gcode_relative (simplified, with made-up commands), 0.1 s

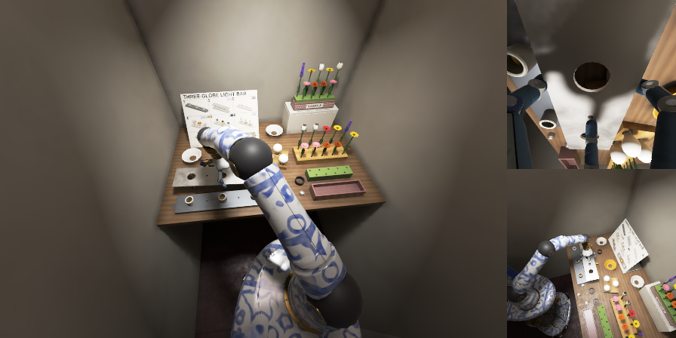R 483 357 78, 7 -24 -97, 96 -24 13, 99, tips 0 -68 146, 53 36 146, -35 20 146. Base. Camera 15 165 754, 61 11 -79, 17 -98 0

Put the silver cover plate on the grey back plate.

G91 G1 X-8.9 Y-2.6 Z-0.9 A0.0 B0.0 C0.0 S95.4
M100 (thumb) 0.0 -3.4 -1.1
M100 (index) 3.2 2.9 0.0
M100 (middle) -2.8 2.3 -0.4
